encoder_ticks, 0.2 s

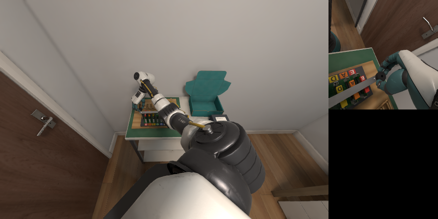R joints 42 23 60 55 -104 -85, 526 -330 151, 0 0 -100, 12 99 0, 18, tips 15 30 124, 24 63 125, 6 64 125, -10 42 56, -22 42 51. Torso joints 456. Base. Head -47 49. Camera 44 -62 753, 44 -48 -76, -74 -68 0
2527,2312,2729,2679,867,1077,18,15,30,124,24,63,125,6,64,125,-10,42,56,-22,42,51,456,0,0,2048,1509,2610

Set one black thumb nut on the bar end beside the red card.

2529,2312,2724,2679,867,1076,3,16,45,120,23,55,123,6,58,122,-10,43,55,-21,42,51,456,0,0,2048,1509,2610
